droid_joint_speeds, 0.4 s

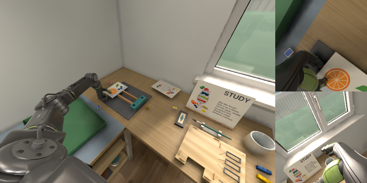R joints 68 90 -23 142 -107 84 -52, 391 -300 463, 67 51 -54, 57 -82 -5, 96, tips 15 -12 123, 21 106 124, 4 106 125, -13 107 122, -28 104 102. L joints 44 58 -40 51 77 -71 137, 542 549 39, 72 -34 -60, 55 -26 80, 16, tips 15 -31 124, 24 -62 125, 6 -62 126, -10 -40 66, -21 -39 60. Torso joints 450. Base. Head 29 41. Camera 96 41 627, 66 36 -66, 48 -88 0

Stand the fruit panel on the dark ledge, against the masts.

[0.00, 0.00, 0.00, 0.00, 0.00, 0.00, 0.00, 0.00, 0.000, 0.000, 0.000, 0.000, 0.000, 0.000, 0.000, 0.000, 0.000, 0.000, 0.000, 0.000, 0.000, 0.000, 0.000, 0.00, -0.01, 0.00, -0.01, 0.00, 0.01, -0.01, 0.89, 0.001, -0.013, -0.001, -0.001, 0.012, -0.001, 0.000, 0.015, -0.001, 0.000, 0.000, 0.000, 0.000, 0.000, 0.000, 0.000, 0.000, 0.000, 0.000, 0.00, 0.00]
